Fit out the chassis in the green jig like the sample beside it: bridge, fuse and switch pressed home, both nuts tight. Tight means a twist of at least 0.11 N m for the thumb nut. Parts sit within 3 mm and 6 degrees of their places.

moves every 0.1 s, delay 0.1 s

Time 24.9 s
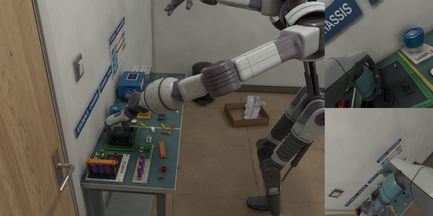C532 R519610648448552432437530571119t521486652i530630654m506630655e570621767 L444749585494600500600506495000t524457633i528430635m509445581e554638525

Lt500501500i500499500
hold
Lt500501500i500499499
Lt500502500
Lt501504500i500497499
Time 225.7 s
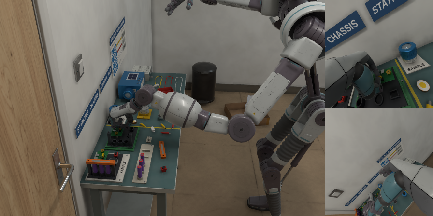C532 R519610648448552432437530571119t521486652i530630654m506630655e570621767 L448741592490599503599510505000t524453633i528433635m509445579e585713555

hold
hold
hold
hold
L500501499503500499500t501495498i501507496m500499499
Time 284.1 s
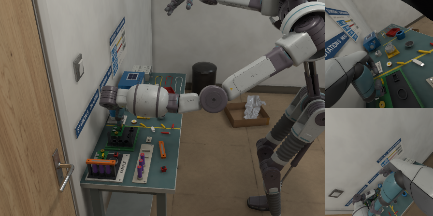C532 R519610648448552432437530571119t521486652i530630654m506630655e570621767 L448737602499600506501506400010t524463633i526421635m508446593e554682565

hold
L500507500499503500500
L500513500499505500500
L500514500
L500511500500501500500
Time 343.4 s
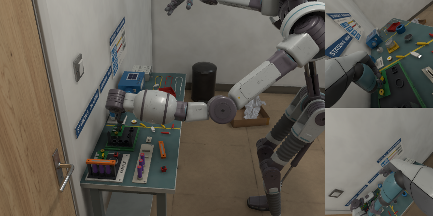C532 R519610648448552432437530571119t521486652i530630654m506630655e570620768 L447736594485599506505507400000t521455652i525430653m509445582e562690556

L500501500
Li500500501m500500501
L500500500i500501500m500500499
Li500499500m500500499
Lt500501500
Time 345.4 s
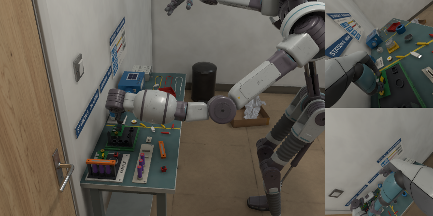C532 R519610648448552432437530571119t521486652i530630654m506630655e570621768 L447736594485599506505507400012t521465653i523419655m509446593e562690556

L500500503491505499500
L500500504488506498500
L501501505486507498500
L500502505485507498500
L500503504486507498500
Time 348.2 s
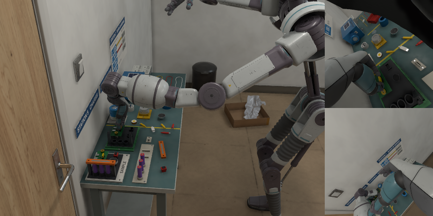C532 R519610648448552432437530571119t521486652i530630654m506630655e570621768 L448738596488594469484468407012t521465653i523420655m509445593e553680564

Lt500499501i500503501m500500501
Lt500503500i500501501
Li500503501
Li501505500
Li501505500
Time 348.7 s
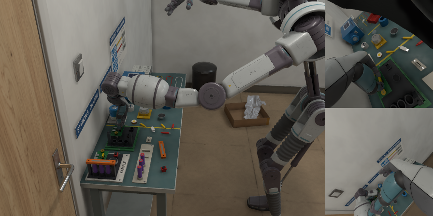C532 R519610648448552432437530571119t521486652i530630654m506630655e570621768 L448738596488594469485468407009t522464653i524424655m509445593e553680565

hold
Lt500497500i500504499m500500499
Lt500494499i500506498m500500497
Lt500494499i501506498m500501496
Lt500492499i501507498m500500496
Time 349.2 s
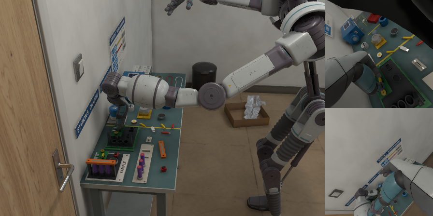C532 R519610648448552432437530571119t521486652i530630654m506630655e570621768 L448738596488594469485468407007t522464653i524428655m509445592e553680565

Li502508498m500500496
Lt501491498i501509497m500500496
Lt501490498i501511497m500500496
Lm500500496
hold
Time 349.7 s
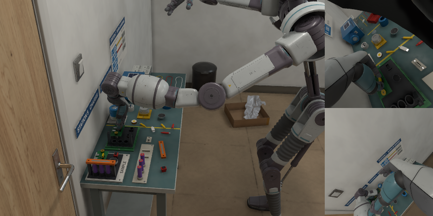C532 R519610648448552432437530571119t521486652i530630654m506630655e570621768 L448738596488594469485468407006t521463653i524429655m509446585e553680565

Lt501486496i502514495m500500496
L500500501t502485496m500499497
Lt502483496i503516495
L500498502t502483495i503517494
Lt502482495i503518494m500500499
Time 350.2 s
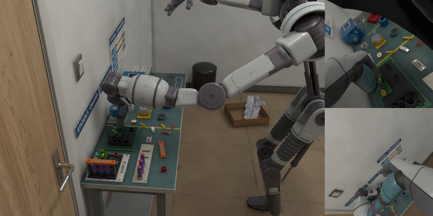C532 R519610648448552432437530571119t521486652i530630654m506630655e570621768 L448738596488594469485468407006t521463653i524429655m509445580e553680565

hold
hold
Lt503480494i504521492
Lt503479493i504522491m500500501
Lt503478493m500500502
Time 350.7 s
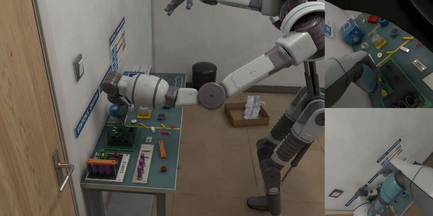C532 R519610648448552432437530571119t521486652i530630654m506630655e570621768 L448737596488594469485468407005t521462653i525429656m509445579e553680565

Lt503477493i503523491
Lt504476492i504523490m500500502
Lt504475492i504524490
Lt505474491i503525489
hold
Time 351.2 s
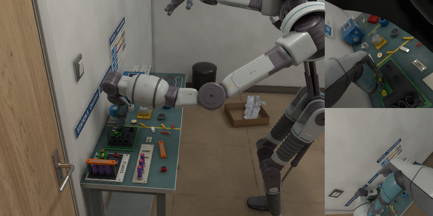C532 R519610648448552432437530571119t521486652i530630654m506630655e570621768 L448737596488594469485468407004t520462653i528430655m509445582e553680565

Lt507472491i503526489m500500499
L500500500500498500500t506471490i505527488
L500500500501494501500
L500500500502490503500t506469489i504529487m500500499
L500500500502487503500i504530486
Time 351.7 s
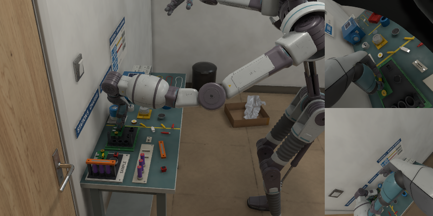C532 R519610648448552432437530571119t521486652i530630654m506630655e570621768 L448737596489594469488468406005t521462653i526430655m509445581e553681564

L499500499502486503500t506468488i505531486m500500499
L499500499502487503500
L500501500503491503500t506466487i506532485m500500499
L500501501505496501500
L500501500507499500500
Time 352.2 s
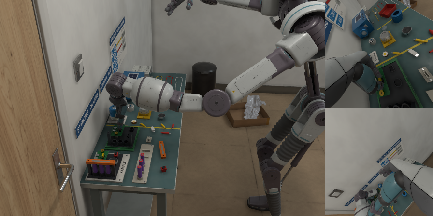C532 R519610648448552432437530571119t521486652i530630654m506630655e570621768 L448737596490595470510471405004t521462653i524429655m509445580e558686561

L500501499508500499500
L500502500507500499500
hold
L500503501502500500500
hold
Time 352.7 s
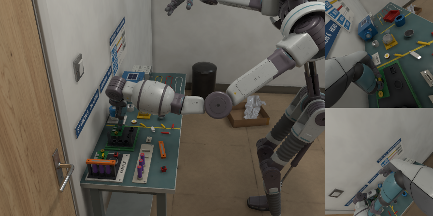C532 R519610648448552432437530571119t521486652i530630654m506630655e570621768 L448737596491598480511481402004t521462653i524430655m509445579e559687560

hold
hold
L500502500
hold
L501502499
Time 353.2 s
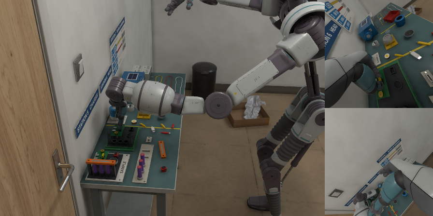C532 R520610648448552432437530571119t521486652i530630654m506630655e570621768 L448737596491598481511482402004t521462653i524430655m509445579e559688560

hold
hold
hold
L500502499503500499500
L500502498506500499500
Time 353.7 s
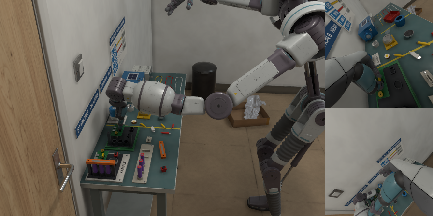C532 R519610648448552432437530571119t521486652i530630654m506630655e570621768 L448737596491598481511482402004t521462653i524429655m509445579e559688559

L499502497508500499500
L499502497509501499500t507466487m500499499
L500502497509501499500
L500502498507500499500
hold
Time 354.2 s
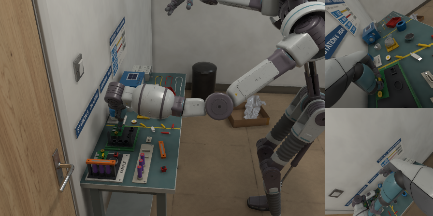C532 R520610648448552432437530571119t521486652i530630654m506630655e570621768 L448737596492599493510493401005t521462653i524430655m509444579e560688559

L500502500501500500500
hold
hold
L499502499503500500500
L499502498507500499500
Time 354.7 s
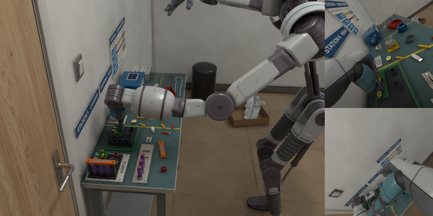C532 R519610648448552432437530571119t521486652i530630654m506630655e570621768 L448737595492600497510498401005t522462653i524430655m509444579e560688559

L500503497508500499500
L500503498507501499500
L500503499
hold
L500503500500500500500
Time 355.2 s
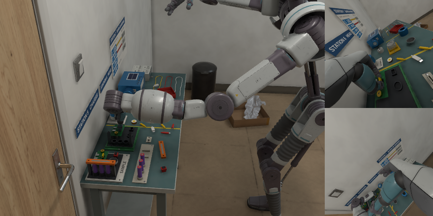C532 R520610648448552432437530571119t521486652i530630654m506630655e570621768 L448737595493599508510508401005t522462653i524429655m509444579e560688559

hold
hold
hold
L501504500
L501505500
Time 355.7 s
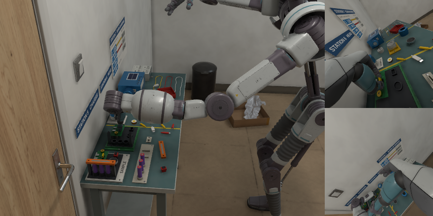C532 R520610648448552432437530571119t521486652i530630654m506630655e570621768 L448737595493599508510509401005t522462653i524429655m509444579e560688559

hold
L500505500
hold
hold
hold
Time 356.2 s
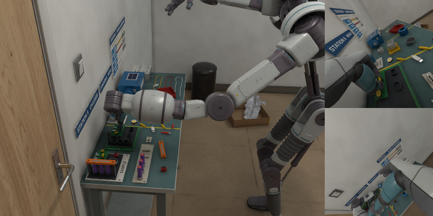C532 R520610648448552432437530571119t521486652i530630654m506630655e570621768 L448737595493599508510509401005t522462653i524429655m509444579e560688559

L500506500
hold
L500507500
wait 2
L500507501
L499508501
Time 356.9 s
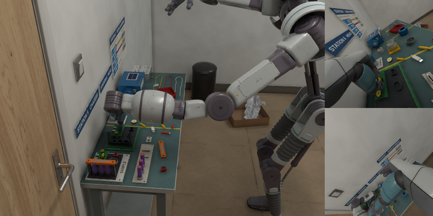C532 R520610648448552432437530571119t521486652i530630654m506630655e570621768 L448737595493599508510509401005t522462653i524429655m509444579e560688559

hold
L500509500
hold
hold
hold
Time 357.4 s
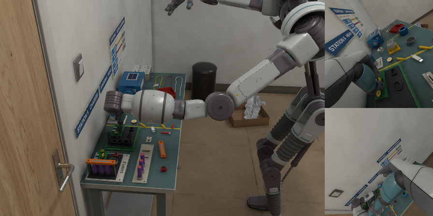C532 R520610648448552432437530571119t521486652i530630654m506630655e570621768 L448738595493599508510509401005t522462653i524429655m509444579e560688559

hold
L500509501
L500510501
hold
L500510500
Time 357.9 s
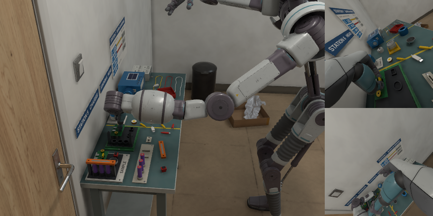C532 R520610648448552432437530571119t521486652i530630654m506630655e570621768 L448738595493599508510509401005t522462653i524429655m509444579e560688559

hold
hold
L499511500t505466487
hold
L500512501
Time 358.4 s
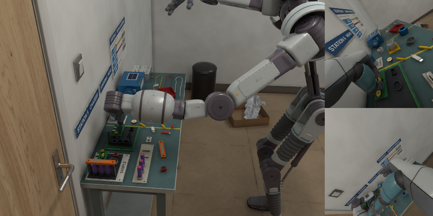C532 R520610648448552432437530571119t521486652i530630654m506630655e570621768 L448738595493599508510509401005t522461653i524429655m509444579e560688559

Lt504467487i507534483
hold
L500512500
hold
L500511500
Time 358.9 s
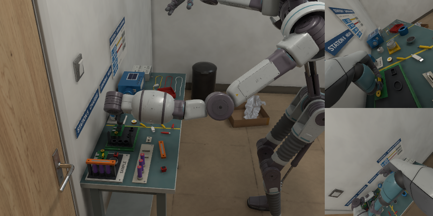C532 R520610648448552432437530571119t521486652i530630654m506630655e570621768 L448738595493599508510509401004t518462653i524430655m509444579e560688559

hold
L501510500
L501509500
L501507499
L501506499
L501504499
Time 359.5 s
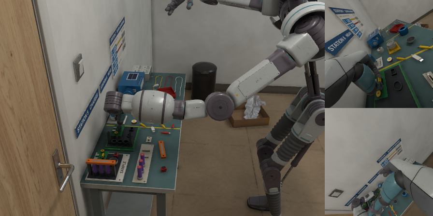C532 R520610648448552432437530571119t521486652i530630654m506630655e570621768 L448738595493599508510509401005t518462653i524430655m509444579e560688559

L501502500
hold
hold
hold
hold
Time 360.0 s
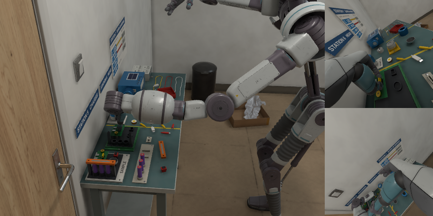C532 R519610648448552432437530571119t521486652i530630654m506630655e570620768 L448738595493599508510509401005t518462653i524430655m509444579e560688559

hold
Rt522511503i501509497m500504500
Rt559547496i503525488m500520496
Rt573583475i505534479m500538488
Rt546606450i506538469m501547477
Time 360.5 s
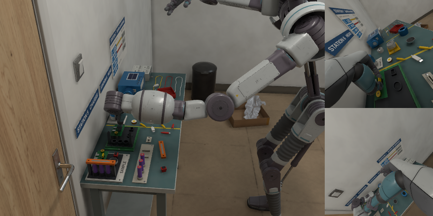C532 R520610648448552432437530571118t549500655i531640649m506637654e570620768 L448738595493599508510509401005t518462653i524430655m509444579e560688559

Rt495597444i505523479m501532481
Rt472561464m500515488
Rt482523487i501503497m500509492
Rt497500502i496488512m500497503 L500502499
Rt496483512i488453532m499449525
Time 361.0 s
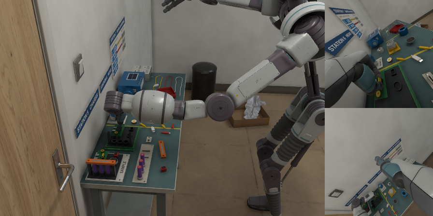C532 R520610648448552432437530571037t578624594i538676621m506686630e570620768 L448738595493599508510509401005t518462653i524430655m509444579e560688559

Rt484468515i489413535m500390510
Rt468454508i494403518m502385463
Rt451451493i499436502m503427439
Rt453449493i501468495
Rt455451494i500487497
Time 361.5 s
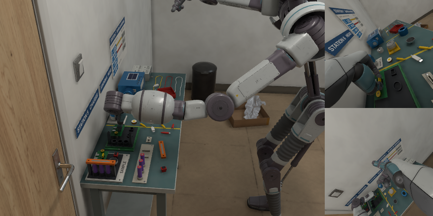C532 R520610648448552432437530571000t578606607i524576658m508559610e570620768 L448738595493599508510509401005t518462653i524430655m509444579e560688559

Rt460453490m500499496
Rt462453488i500492498
R499501499499500500500t462453488i499491497
R497502498497501499500t463453489
R494504496495502498500t463453489i498492498
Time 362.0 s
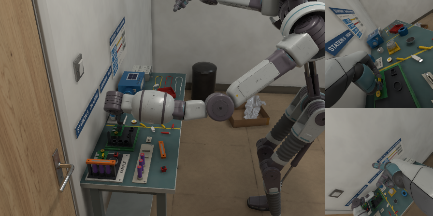C532 R519610648448551432437531571000t574604612i524568656m508554593e570621768 L448738595493599508510509401005t518462653i524430655m509444579e560688559

R490506493491503496500t462451488i497494498e497506496
R487507490488504495500t463451490i496495498e496509495
R484509488485505494500t459449495e495512493
R481512487483507492500t458448496e494516491
R478515486480508490500t456446494i496497499e494519490
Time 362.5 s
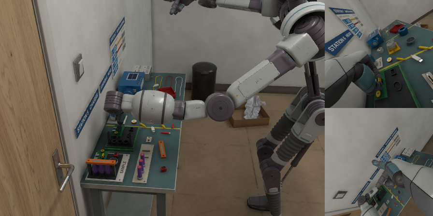C532 R514613643447542426445549568000t581607604i525567655m508554593e568625765 L448738595493599508510509401005t518462653i524430655m509444579e560688559

R476516484477509489500t456445494e494521489
R474521483475511488500t458447495i497497499e494524488
R473523482473513486500t457446494e494526486
R471527482472514484500t457446495e495528485
R470531482471515482500t455444493i498496499e496530484
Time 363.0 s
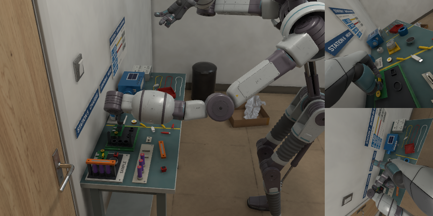C532 R501622634440523423472584547000t581607604i524570656m508554593e565636759 L448738595493599508510508401005t518462653i524430655m509444579e560689558

R470535482470517481500t455444493e496532483
R471538481470518479500t456445494e497533482
R471542481469519477500t456446494i499495499e499535481
R472545481469520476500t455445493i499496499e501535480 L500502500
R475550481470520474500t454444492e502536480
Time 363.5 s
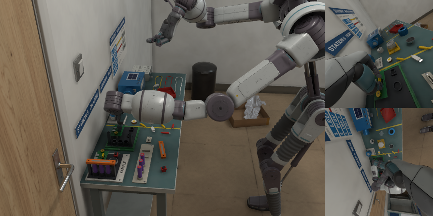C532 R485639625423511437514599499000t581607604i524570656m508554593e563652750 L448738595493599508510508401005t518462653i524430655m509444579e560688559

R478552481471520473500t453443492e503536480
R480554481471521473500t455445493e505535480
R483555481472521472500t453443492i500495499e506535480
R486555481473521472500t454445493e508534480
R489555481475520472500t453443492e509533480
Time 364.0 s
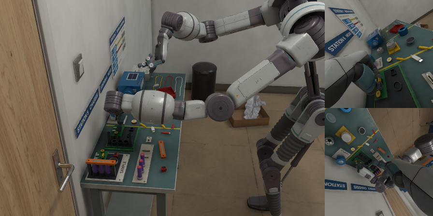C532 R475666616412526460546569444000t581607604i524571657m508554593e565669739 L448738595493599508510508401005t518462653i524430655m509444579e560688559

R492553480476519473500t452443492i500496499e510530481 Lt508466487i506532484
R494552481477518474500t454444492e510529482
R497549482479517476500t454445493e511528483
R498545484481516477500t454445493e511526484
R500541484483514479500t454445493e511522485
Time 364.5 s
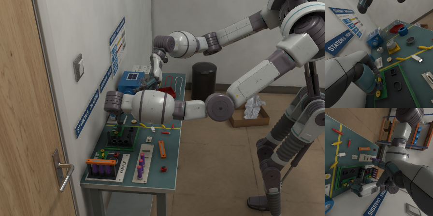C532 R472693607419553473542518411000t581607604i524571657m508554593e570684729 L448738595493599508510508401004t518462653i525430655m509444579e560689558

R501538486484513480500t452443492e510520486
R502533487486511483500t451443491e510518488
R502528489488510485500t453445493i501496499e508515490
R501523491491508488500t453445493e507512491
R501519493493506491500t453444492e506509493
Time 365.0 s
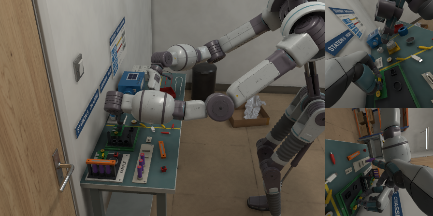C532 R473711601434570474522484404000t581607604i524570656m508554593e574694722 L448738595493599508510508401004t518462653i526430655m509444579e560689558

R501513495495504494500t451443492e504507495
R501507497497503496500t451443492e502504498
Rt455446490i500497499
R500501499t460448486
Rt458446486i499497499
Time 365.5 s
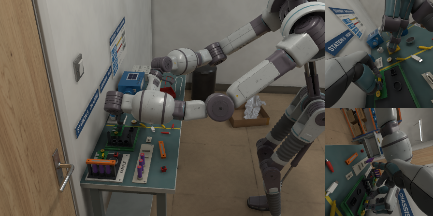C532 R474716599438574473515477404000t579606607i524570656m508554593e576697720 L448738595493599508510508401004t518462653i526430655m509444579e560689558

Rt454445490i499498498
Rt455445493 Lt509466487
R498502500t455445493
R494505500t454445493i499501500
R488510500t452443492
R481515499t454445492
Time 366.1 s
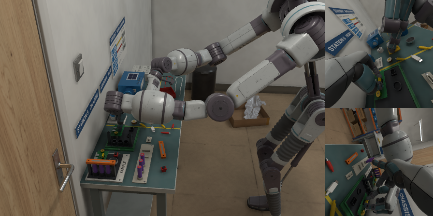C532 R473717599438574473515477404000t581607604i524568656m508554593e576697720 L448738595493599508510508401005t519462653i526430655m509444579e560689558

R476520498t454445493i499502499
R473522497t454445492
R473522498t454445493
R475520498t453445493i500502500
R479517499t451443491
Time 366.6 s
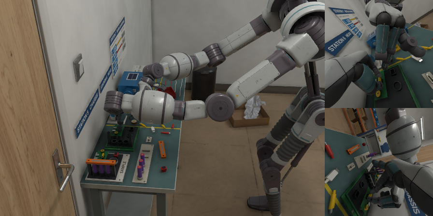C532 R462726598439574473515477404000t581607604i524570656m508554593e573695711 L448738595493599508510508401005t519462653i526430655m509444579e560689558

R483514499t453445493
R488510500t453445493
R493506499500500500500t453444492
R496503500t453445493
Rt451443492
